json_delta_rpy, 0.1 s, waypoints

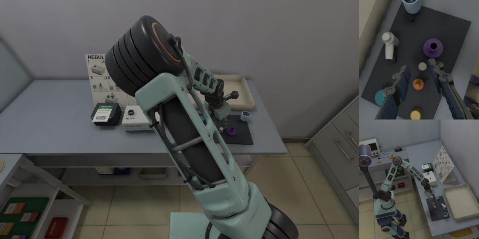R 517 -58 89, 23 -33 -92, -82 -57 0, 40. Head 1 49. Camera -2 137 689, 66 1 -75, 2 -100 0

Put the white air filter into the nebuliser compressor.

{"arm": {"position": {"x": 0.2, "y": -8.0, "z": -38.0}, "rotation": {"roll": 0.9, "pitch": 0.6, "yaw": 2.7}}, "head": {"pan": 0.2, "tilt": 0.0}}
